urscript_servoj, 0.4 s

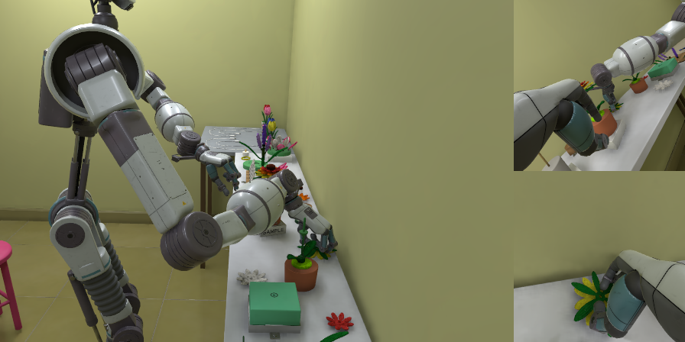R joints 34 35 -44 102 3 -92 101, 659 -248 7, 15 9 -98, 53 -85 1, 14, tips 24 33 133, 26 81 135, 9 55 86. L joints 67 63 -104 132 -35 -26 92, 441 40 134, 34 -43 -84, -52 66 -54, 16, tips 21 -33 153, 23 -83 155, 9 -54 93. Torso joints 556. Camera 31 -1378 692, 32 89 -31, 95 -32 4
servoj([0.5875, 0.6033, -0.7597, 1.7797, 0.0465, -1.6130, 1.7621]) # right
rq_move(225) # right
set_thumb([0.024, 0.033, 0.133]) # right
set_index([0.026, 0.081, 0.135]) # right
set_middle([0.009, 0.055, 0.086]) # right
servoj([1.1614, 1.0944, -1.8075, 2.3096, -0.6159, -0.4468, 1.6078]) # left
rq_move(221) # left
set_thumb([0.021, -0.033, 0.153]) # left
set_index([0.023, -0.083, 0.155]) # left
set_middle([0.009, -0.054, 0.093]) # left
set_torso([0.556])

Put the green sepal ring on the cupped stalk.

servoj([0.5883, 0.6042, -0.7565, 1.7854, 0.0484, -1.6172, 1.7599]) # right
rq_move(231) # right
set_thumb([0.024, 0.035, 0.132]) # right
set_index([0.026, 0.079, 0.135]) # right
servoj([1.1620, 1.0948, -1.8073, 2.3105, -0.6158, -0.4470, 1.6074]) # left
rq_move(222) # left
set_middle([0.009, -0.055, 0.093]) # left
